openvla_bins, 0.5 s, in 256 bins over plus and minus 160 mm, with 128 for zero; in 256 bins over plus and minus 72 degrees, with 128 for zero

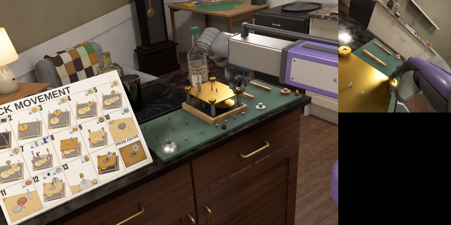R 243 -85 1215, 12 88 45, 88 -31 37, 15, tips 11 33 121, 25 61 122, 9 65 123, -8 29 66, -16 31 57. Base. Camera 599, -12 -89 -45

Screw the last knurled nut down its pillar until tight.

128 128 128 129 139 133 0 127 119 135 129 133 130 128 134 131 128 128 126 128 128 128 128 128 128
